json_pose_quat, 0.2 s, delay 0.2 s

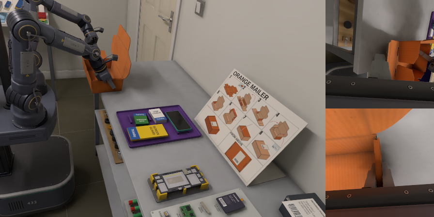R 468 -120 819, 49 11 -86, 6 -99 -9, 9. L 451 250 846, 30 -66 -68, 5 -71 71, 0. Base. Camera 228 -1300 1479, 35 76 -54, 93 -34 12
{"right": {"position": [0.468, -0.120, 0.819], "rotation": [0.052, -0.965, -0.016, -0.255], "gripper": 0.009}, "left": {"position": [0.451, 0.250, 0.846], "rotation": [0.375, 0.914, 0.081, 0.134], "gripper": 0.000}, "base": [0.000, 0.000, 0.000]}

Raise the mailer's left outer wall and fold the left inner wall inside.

{"right": {"position": [0.467, -0.113, 0.819], "rotation": [0.008, -0.965, -0.027, -0.259], "gripper": 0.000}, "left": {"position": [0.454, 0.193, 0.900], "rotation": [0.376, 0.914, 0.079, 0.133]}}
